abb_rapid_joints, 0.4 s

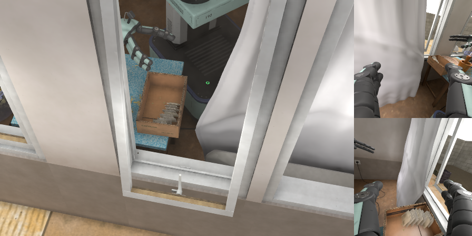R joints 87 18 -2 128 32 99 -116, 311 -503 312, 87 43 -24, 47 -87 13, 152, tips 0 -88 177, 15 87 179, -15 87 179. L joints 1 33 -13 143 82 73 -101, 476 31 298, 39 -88 -26, -88 -44 19, 152, tips 0 92 177, 15 -91 178, -15 -91 178. Torso joints 365. Camera 1337 -1117 1642, -46 32 -83, 55 83 1
T_ROB_R: MoveAbsJ [87.2,18.2,-1.6,128.4,32.3,98.8,-115.9], vmax, fine, tool0;
T_ROB_R: g_MoveTo 151.9;
T_ROB_R: Set_thumb [0.0,-87.8,177.0];
T_ROB_R: Set_index [15.2,86.6,178.5];
T_ROB_R: Set_middle [-15.2,86.6,178.5];
T_ROB_L: MoveAbsJ [0.6,32.9,-13.0,143.0,82.3,73.2,-101.0], vmax, fine, tool0;
T_ROB_L: g_MoveTo 152.3;
T_ROB_L: Set_thumb [0.0,92.1,176.5];
T_ROB_L: Set_index [15.2,-90.6,178.0];
T_ROB_L: Set_middle [-15.2,-90.6,178.0];
Set_torso [364.9];

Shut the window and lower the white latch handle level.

T_ROB_R: MoveAbsJ [75.4,9.2,-3.0,127.2,42.3,78.2,-93.0], vmax, fine, tool0;
T_ROB_R: g_MoveTo 123.3;
T_ROB_R: Set_thumb [0.0,-74.3,176.1];
T_ROB_R: Set_index [15.2,69.6,177.6];
T_ROB_R: Set_middle [-15.2,69.6,177.6];
